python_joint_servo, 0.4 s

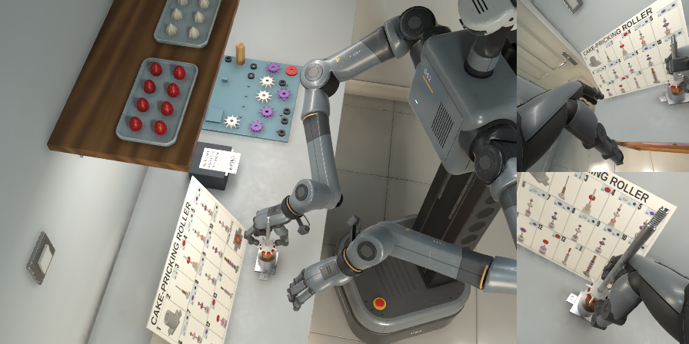R joints 59 19 -81 86 23 -79 120, 586 86 907, 8 23 -97, 89 -45 -3, 25, tips 17 17 108, 26 74 109, 6 43 71, -13 41 63. L joints 21 93 -35 131 50 -54 61, 530 301 1049, 1 0 -100, -100 0 -1, 96, tips 17 13 122, 29 -106 123, 6 -107 125, -18 -107 121. Torso joints 737. Base. Camera 841 835 2437, -16 -53 -83, -96 28 1
right.servo_j([1.031, 0.339, -1.419, 1.509, 0.406, -1.385, 2.088])
right.gripper.move(0.025)
right.move_thumb(0.017, 0.017, 0.108)
right.move_index(0.026, 0.074, 0.109)
right.move_middle(0.006, 0.043, 0.071)
right.move_ring(-0.013, 0.041, 0.063)
left.servo_j([0.374, 1.616, -0.611, 2.287, 0.869, -0.944, 1.066])
left.gripper.move(0.096)
left.move_thumb(0.017, 0.013, 0.122)
left.move_index(0.029, -0.106, 0.123)
left.move_middle(0.006, -0.107, 0.125)
left.move_ring(-0.018, -0.107, 0.121)
torso.move(0.737)
base.move(0.000, 0.000, 0.000)

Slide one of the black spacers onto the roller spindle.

right.servo_j([1.025, 0.424, -1.404, 1.633, 0.412, -1.426, 2.092])
right.gripper.move(0.024)
right.move_thumb(0.017, 0.018, 0.108)
right.move_index(0.027, 0.074, 0.109)
right.move_middle(0.006, 0.043, 0.074)
right.move_ring(-0.013, 0.040, 0.066)
left.servo_j([0.376, 1.617, -0.610, 2.290, 0.870, -0.948, 1.067])
